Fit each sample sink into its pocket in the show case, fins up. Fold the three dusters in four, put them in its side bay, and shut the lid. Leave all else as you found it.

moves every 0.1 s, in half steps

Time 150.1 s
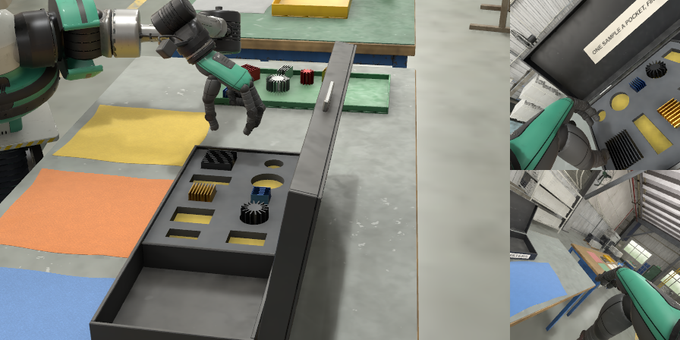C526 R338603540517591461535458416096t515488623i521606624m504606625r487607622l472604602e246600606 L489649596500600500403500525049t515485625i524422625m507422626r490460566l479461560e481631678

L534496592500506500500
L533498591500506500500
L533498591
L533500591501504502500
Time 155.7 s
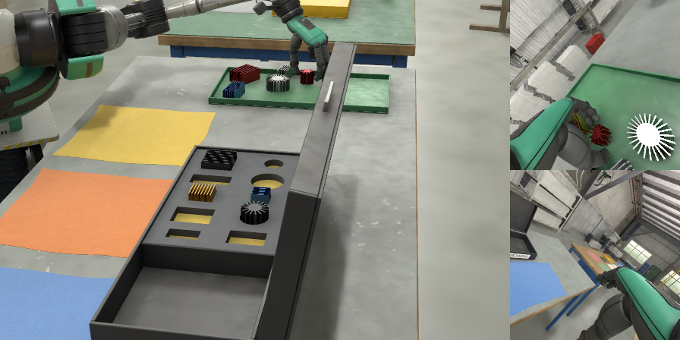C526 R338603540517591461535458416096t515488623i521606624m504606625r487607622l472604602e246600606 L533672727500600500417500556047t515485625i524422625m507422626r490460566l479461560e433642747

Lt500495500i500505500m500505500
Lt500495500i500505500m500505500
Lt500496500i500505500m500505500
Lt500495500i500505500m500506500
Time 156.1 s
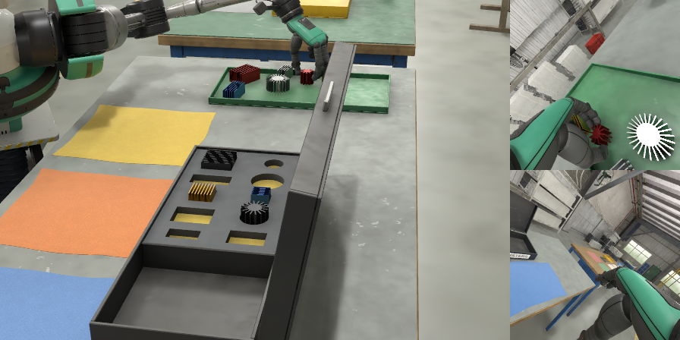C526 R338603540517591461535458416096t515488623i521606624m504606625r487607622l472604602e246600606 L533672727500600500417500556034t516478625i524429625m507429626r490460566l479461560e433642747

Lt499495500i500505500m500506500
Lt499498500i500505500m500506500
Lt500498499i500501499m500501499
Lt501490498i499503499m500503498r500500499l500500499
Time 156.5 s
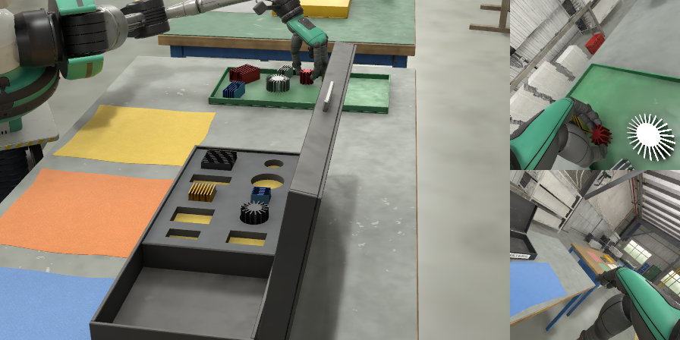C526 R338603540517591461535458416096t515488623i521606624m504606625r487607622l472604602e246600606 L533672727500600500417500556029t515478625i524433626m507434626r490460566l479461560e434642747

Lt502482495i499506498m499506497r500500497l501500497
Lt502480495i498509498m499508497
Li499510498m500509497r500500497l501499497
Lr500500497l501499497
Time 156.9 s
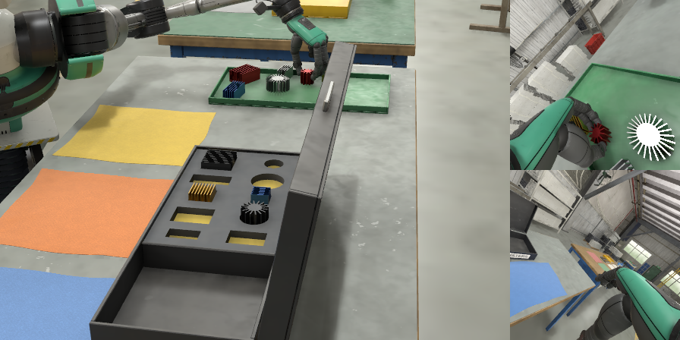C526 R338603540517591461535458416096t515488623i521606624m504606625r487607622l472604602e246600606 L533672727500600500417500556026t515474624i524432625m506434625r490460563l479461557e434642747

Li499511497r500500497
Lr500500497l500500498
hold
L500496500r500499497l500500498
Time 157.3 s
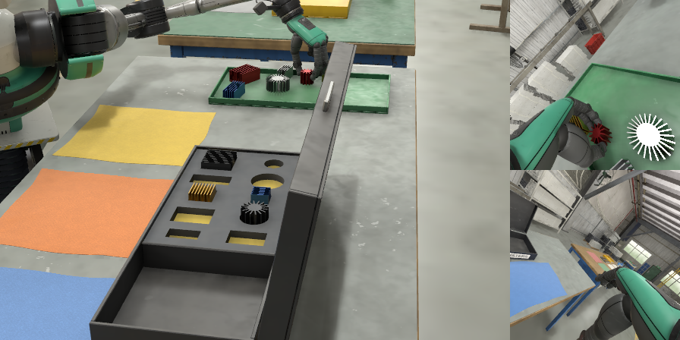C526 R338603540517591461535458416096t515488623i521606624m504606625r487607622l472604602e246600606 L533672727500600500417500556026t515475624i525433625m507434625r490460559l479460553e434642747

L500480500
L500460500
L498438496r499499499l500499499
L496426488
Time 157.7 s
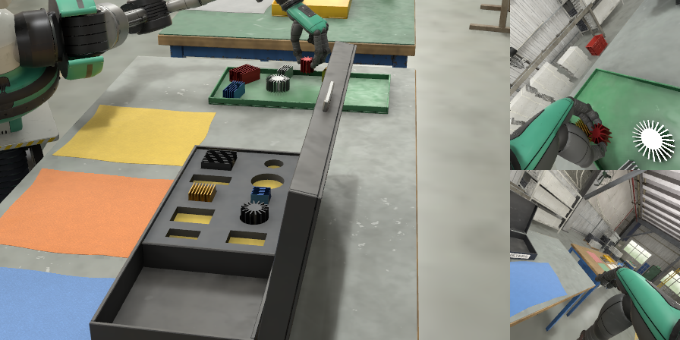C526 R338602540517591461535458416096t515488623i521606624m504606625r487607622l472604602e246600606 L533662727500600500417500556026t515475624i525433625m507434625r490459557l479460552e435639747

L494436470500498500500
L488454448r500498499l500499499
L483472430500496500500
L482486418500492500500
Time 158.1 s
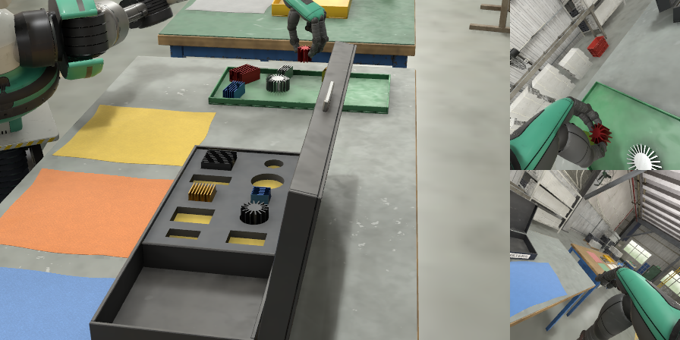C526 R338603540517591461535458416096t515488623i521606624m504606625r487607622l472604602e246600606 L530653714500600500416500554026t515475624i525433625m507434625r490457556l478458551e435635747

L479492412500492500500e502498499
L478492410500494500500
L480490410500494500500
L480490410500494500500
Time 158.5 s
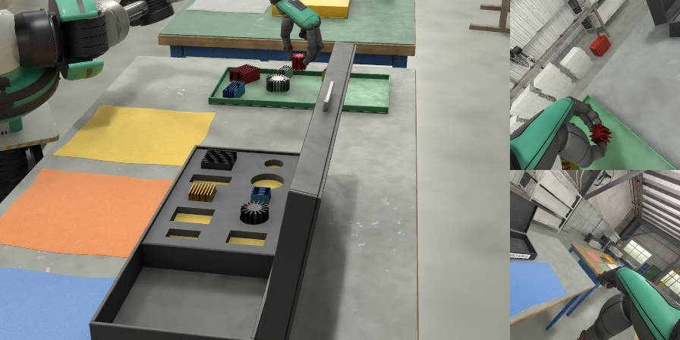C526 R338603540517591461535458416096t515488623i521606624m504606625r487607622l472604602e246600606 L525652695500600501413500550026t515475624i525433625m507434625r490457556l478458551e436633746

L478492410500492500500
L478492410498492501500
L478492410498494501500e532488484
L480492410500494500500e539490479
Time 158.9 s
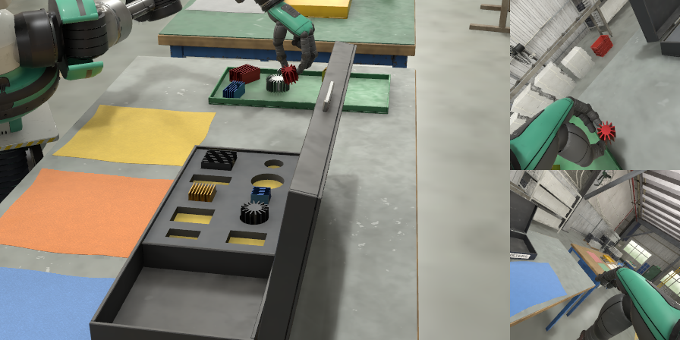C526 R338602540517591461535458416096t515488623i521606624m504606625r487607622l472604602e246600606 L520650675500600501411500545010t516464622i524439624m506440623r490457556l478458551e442630744

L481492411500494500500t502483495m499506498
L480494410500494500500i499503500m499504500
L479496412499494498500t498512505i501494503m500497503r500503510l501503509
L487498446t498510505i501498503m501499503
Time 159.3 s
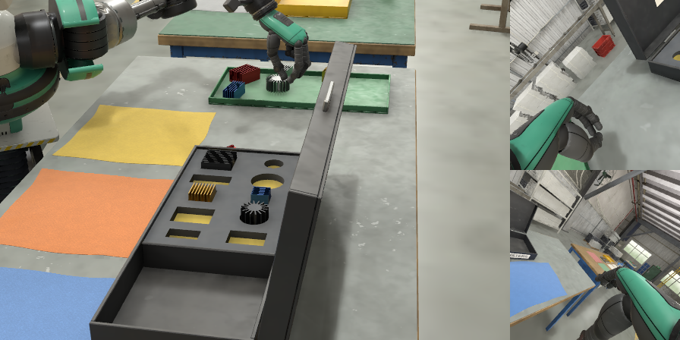C526 R338603540517591461535458416096t515488623i521606624m504606625r487607622l472604602e246601606 L516649657500600501409500541007t516462622i523440625m506442624r490460562l479461556e451626737

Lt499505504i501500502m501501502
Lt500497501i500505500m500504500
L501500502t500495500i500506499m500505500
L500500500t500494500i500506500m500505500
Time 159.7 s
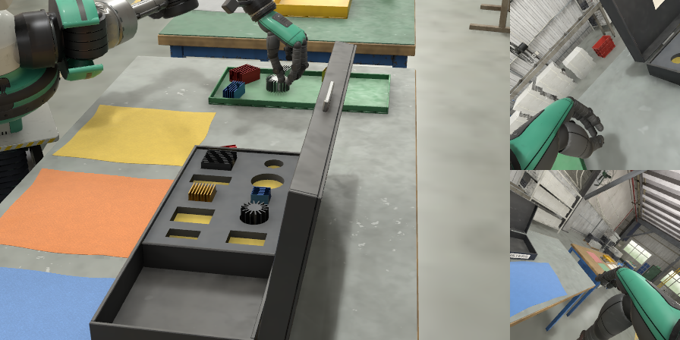C526 R338602540517591461535458416096t515488623i521606624m504606625r487607622l472604602e246600606 L516649656500600500409500541001t515462624i524445625m506446625r490460566l479461560e452626737

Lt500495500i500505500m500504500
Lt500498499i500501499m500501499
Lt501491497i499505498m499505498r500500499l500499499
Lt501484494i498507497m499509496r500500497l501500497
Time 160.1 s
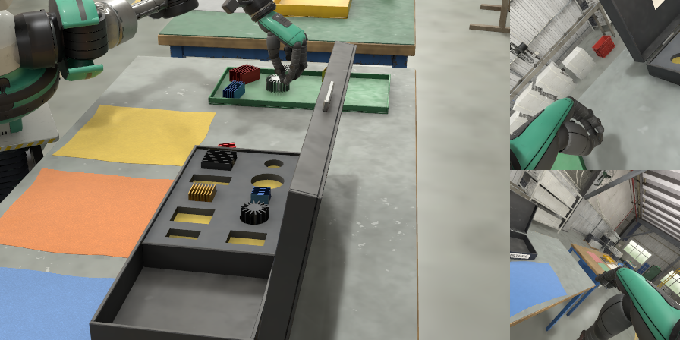C526 R338603540517591461535458416096t515488623i521606624m504606625r487607622l472604602e246601606 L516649656500600500409500541000t515457624i524448625m506449625r490460565l479461559e452626737

Lt502482493i498509497m499510496l501500497
Lt501490497i499505499m500505498r500500497l501499497
Lt500499500i500501500m500501500r500500497l501500497
L491502495t500501500i500498500m500498500r500500498l500500499
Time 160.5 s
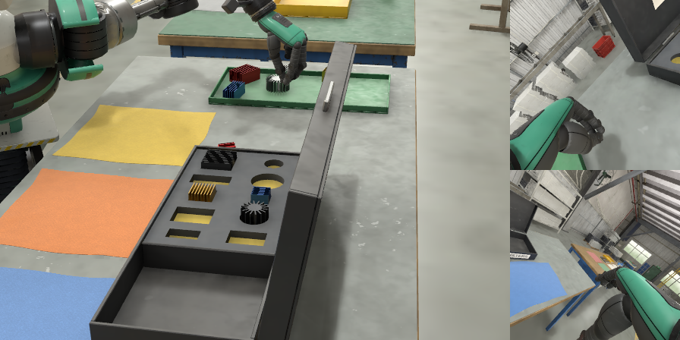C526 R338603540517591461535458416096t515488623i521606624m504606625r487607622l472604602e246601606 L516649656500600500409500541000t516457624i524448625m506450625r490460561l479461555e452626737

L479508488t500512500i501488501m500487501r500500501l500500501
L463514478500498500500t500521501i501480502m500479502r500500502l500500502
L447520470t499526500i500480500m500479500r500500502
L438524466i499484499m500483499r500500502l500500502
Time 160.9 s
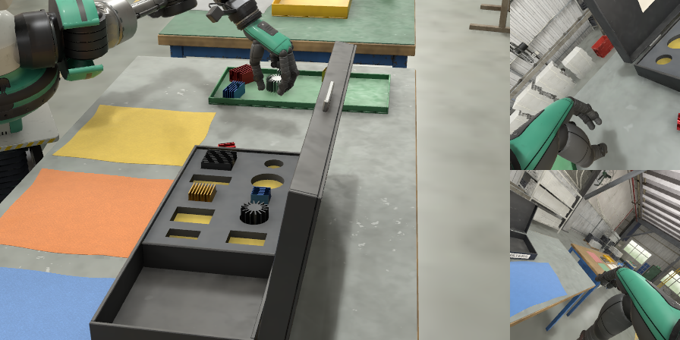C526 R338603540517591461535458416096t515488623i521606624m504606625r487607622l472604602e246601606 L507653651501600500408500540037t515480625i525428626m506428626r490460563l479461557e451625737

L435526463500498500500r500500502
L435526463t500503500r500500502l500500502e508502494
L435526463r500500502l500500502e513504491
L438524466498498501500e514502488
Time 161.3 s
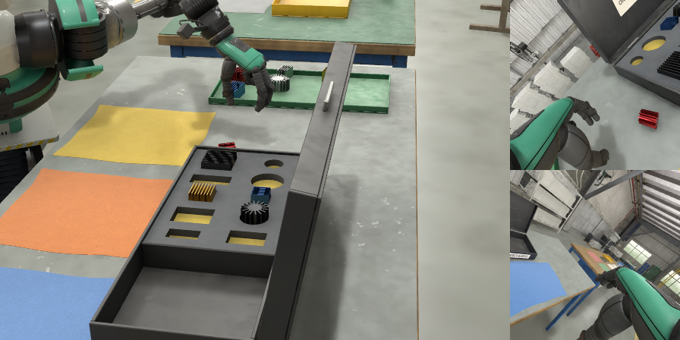C526 R338602540517591461535458416096t515488623i521606624m504606625r487607622l472604602e246601606 L493659643501600500408501539050t515486624i524421626m506421625r490460566l479461559e453625736

L445520469
L456518475
L471512481501500502500
L483508488
